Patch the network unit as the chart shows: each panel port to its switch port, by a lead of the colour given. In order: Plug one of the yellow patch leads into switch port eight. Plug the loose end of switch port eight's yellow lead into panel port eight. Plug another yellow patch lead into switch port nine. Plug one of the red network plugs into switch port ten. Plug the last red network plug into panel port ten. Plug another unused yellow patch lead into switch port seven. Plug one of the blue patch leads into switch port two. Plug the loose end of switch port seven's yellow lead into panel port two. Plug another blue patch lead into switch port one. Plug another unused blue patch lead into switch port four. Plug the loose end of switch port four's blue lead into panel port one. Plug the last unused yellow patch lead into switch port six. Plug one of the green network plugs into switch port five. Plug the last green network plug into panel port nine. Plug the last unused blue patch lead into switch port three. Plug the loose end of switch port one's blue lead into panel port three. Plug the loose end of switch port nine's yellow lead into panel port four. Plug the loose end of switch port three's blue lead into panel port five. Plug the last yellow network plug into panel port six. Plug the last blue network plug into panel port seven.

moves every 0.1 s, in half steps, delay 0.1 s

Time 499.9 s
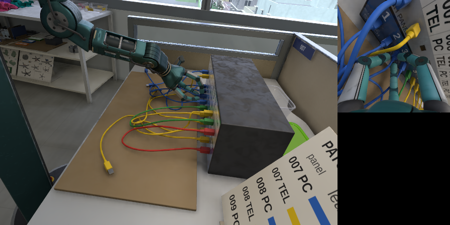C535 R532599423584554490516458411020t500481652i516509652m485509652e426535406

R483490502
R478480503t500497500
R472460503
R471446505m500500499
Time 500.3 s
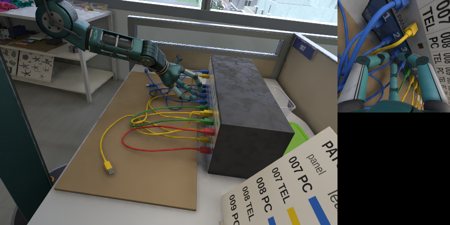C535 R529597424584554490516458411025t500479652i518510652m482510653e422536405

R476450504
R488464503t500501500
R496482502
R500492500
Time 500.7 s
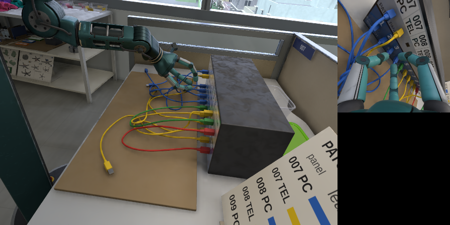C535 R524587424584554490517458411025t500478652i518510652m482510652e415535404

Rt500501500
hold
hold
R486484492494492501500
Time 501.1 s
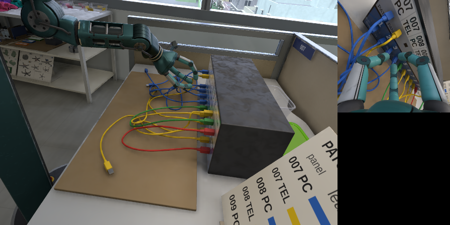C535 R524586424584554490516458411024t500480652i518510652m482510652e414535404

R471466485489480501500
R453452491485466503500
R441444507485454503500
R438454530486446504500
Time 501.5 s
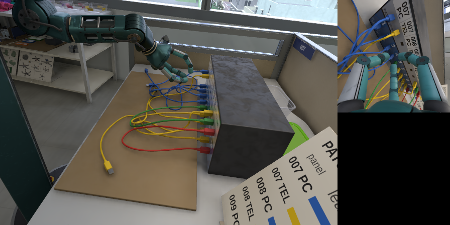C535 R516578423584554502533451419024t500480652i518510652m482510652e409535404

R442470554489444507500
R447488570491444508500
R452504577493444509500
R455516579493442512500
